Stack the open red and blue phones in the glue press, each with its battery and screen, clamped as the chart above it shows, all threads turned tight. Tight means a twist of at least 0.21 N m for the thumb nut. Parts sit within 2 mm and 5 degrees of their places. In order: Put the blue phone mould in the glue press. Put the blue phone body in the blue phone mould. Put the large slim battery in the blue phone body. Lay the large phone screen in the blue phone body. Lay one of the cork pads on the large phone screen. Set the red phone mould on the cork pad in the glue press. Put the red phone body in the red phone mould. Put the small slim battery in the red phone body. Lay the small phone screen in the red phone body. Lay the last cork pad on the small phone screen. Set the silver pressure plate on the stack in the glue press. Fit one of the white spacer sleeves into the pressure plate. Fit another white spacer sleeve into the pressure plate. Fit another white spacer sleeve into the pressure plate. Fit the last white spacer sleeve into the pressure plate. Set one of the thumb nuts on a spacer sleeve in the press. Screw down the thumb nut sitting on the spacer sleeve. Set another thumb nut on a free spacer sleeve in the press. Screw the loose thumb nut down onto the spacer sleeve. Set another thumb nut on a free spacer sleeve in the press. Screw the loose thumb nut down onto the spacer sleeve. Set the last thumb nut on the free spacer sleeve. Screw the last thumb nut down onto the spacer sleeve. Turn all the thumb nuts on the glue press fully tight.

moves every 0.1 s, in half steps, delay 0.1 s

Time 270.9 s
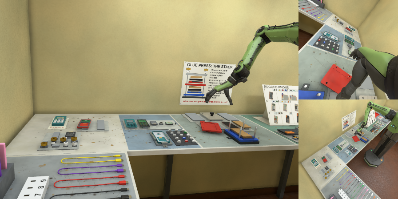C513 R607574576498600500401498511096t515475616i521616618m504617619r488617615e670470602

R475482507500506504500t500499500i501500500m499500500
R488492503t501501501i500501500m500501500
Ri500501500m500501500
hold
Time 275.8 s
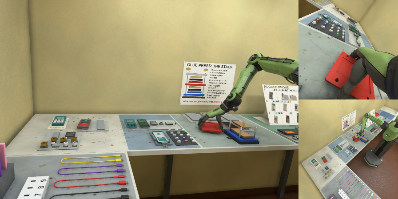C513 R603616577496600500401496514096t514480620i521613621m504612622r488611620e668512601

Rt501498498m500495503
Rt500508504i500496502m500500499
Rt499517506i500494502
Rt499521508i500492503m500500499r500499500
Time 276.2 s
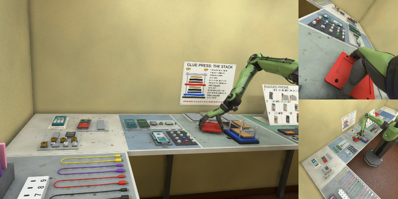C513 R603616577496600500401496513096t515479619i521612621m504610623r488610620e668513601

Ri500491503m500497501
Rt500517505m500496501r500497501
Rr500498501
hold
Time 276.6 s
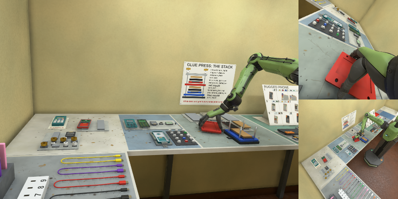C513 R603616577496600500401496514096t514481620i521613621m504611623r488611619e667512601

hold
Rr500496501
R499498498500504500500
R497496497500510500500
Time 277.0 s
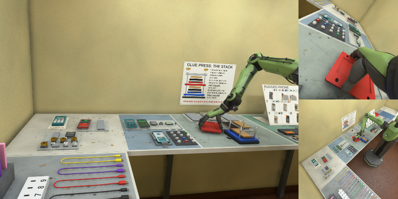C513 R603616577496600500401496514096t514482621i521612621m504611623r488611619e667512601

R496494495500512500500
R496494495501510502500
R498494495501510502500
R496496495500510500500
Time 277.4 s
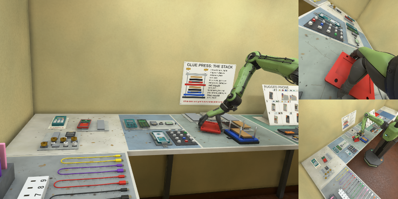C513 R602615576496600501402496522096t514483621i521612621m504611623r487610619e662509599

R496498495500510500500
R495498494500510500500
R496500495500512500500
R496502495500512500500t500514504i499491503m500496501
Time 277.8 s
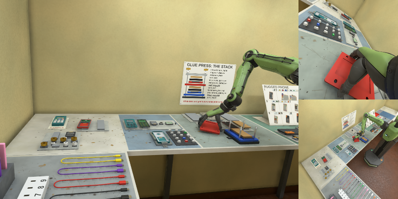C513 R601615575496600501404496529096t514483621i521612621m504611623r487610620e655506596

R496504495500510500500
R496506495500510500500
hold
hold
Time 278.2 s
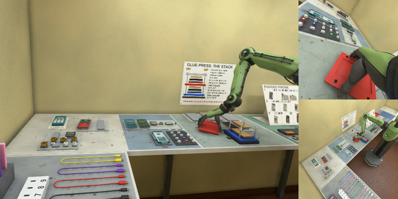C513 R601616574496600501407496536096t514483621i521611621m504610623r487610620e648505592

hold
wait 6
Rt500508503i500495502m500498500r500498501
Rt500501500i500499500m500499500r500499500
Rt500499499i500501499m500501499r500501499
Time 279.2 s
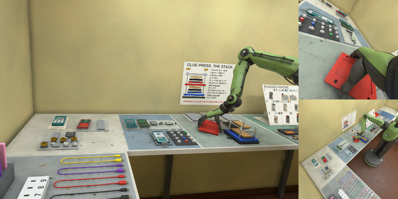C513 R600616574496600501407496537096t514481620i520611621m504610623r487610620e648505592

Rt500498498i500503498m500503498r500503498
Rt500497498i500504498m500504498r500505497
Rt500495496i500505497m500506497r500506497
Rt501497498i500502499m500503499r500504498
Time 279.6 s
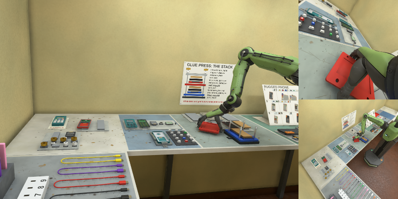C513 R601616574496600501407496536096t514478618i521615619m504615620r487615617e648505592

Rm500502499
Rt501501500
Rt500501501
hold
hold
